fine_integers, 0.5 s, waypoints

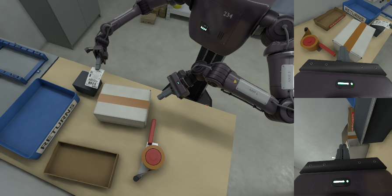R 554 -400 131, 75 67 -3, -3 -1 -100, 0. L 491 -3 195, 72 -39 -57, -47 -88 1, 0. Base. Camera 800 182 834, -36 -31 -88, -66 75 1
55439,-39985,13081,-14943,6769,-6439,26,49078,-252,19546,25235,-6261,13084,0,0,0,0

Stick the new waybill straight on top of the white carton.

54940,-28211,14966,-15652,6416,-5516,0,50647,-1863,19229,25242,-6270,13076,6,2,-2,2
